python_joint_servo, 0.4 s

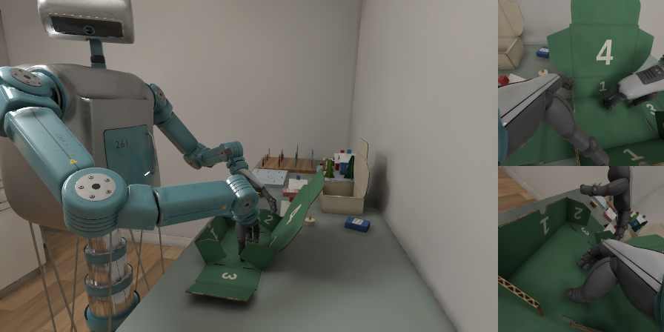R joints 55 21 -66 75 79 -59 -46, 482 -33 17, 1 0 -100, 9 100 0, 53, tips 16 11 124, 21 79 125, 4 79 125. L joints 26 34 -37 114 37 -65 74, 457 89 82, -7 -66 -75, -96 -16 24, 96, tips 15 31 112, 24 -124 112, 3 -128 112. Torso joints 368. Base. Camera 627 -704 412, -20 95 -23, 98 21 1
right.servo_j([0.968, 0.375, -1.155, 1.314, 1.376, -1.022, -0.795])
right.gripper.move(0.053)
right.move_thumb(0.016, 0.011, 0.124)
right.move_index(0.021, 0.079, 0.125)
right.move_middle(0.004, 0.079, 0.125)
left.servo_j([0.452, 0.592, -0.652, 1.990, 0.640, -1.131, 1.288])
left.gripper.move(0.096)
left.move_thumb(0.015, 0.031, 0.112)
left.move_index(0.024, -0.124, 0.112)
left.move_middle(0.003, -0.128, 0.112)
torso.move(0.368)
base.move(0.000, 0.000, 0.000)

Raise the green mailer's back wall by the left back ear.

right.servo_j([0.947, 0.368, -1.160, 1.279, 1.379, -1.004, -0.832])
right.gripper.move(0.039)
right.move_thumb(0.015, 0.019, 0.124)
right.move_index(0.021, 0.076, 0.125)
left.servo_j([0.324, 0.593, -0.666, 2.097, 0.462, -1.123, 1.385])
left.move_thumb(0.015, 0.030, 0.112)
left.move_index(0.018, -0.117, 0.116)
left.move_middle(0.005, -0.120, 0.115)
torso.move(0.367)
